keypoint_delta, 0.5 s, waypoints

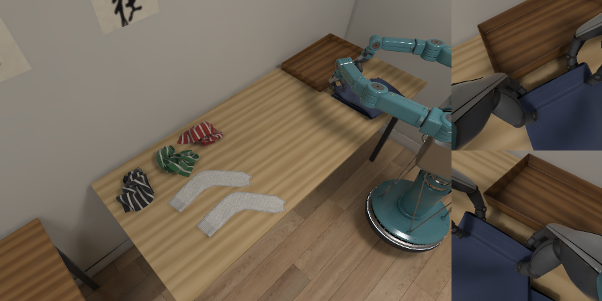R 734 1169 1470, 6 84 -54, -58 47 66, 27, tips 15 26 124, 21 67 125, 4 69 124. L 631 1169 1376, 53 84 -13, 58 -47 -66, 26, tips 15 -26 125, 21 -68 125, 4 -67 124. Base. Camera 1223, -1 78 63, 100 2 0

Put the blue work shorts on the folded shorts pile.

R496490504493509507482508520t500497500i500503500m500503501 L495491505494508505482508520t500503500i500498500m500493502 B500500500
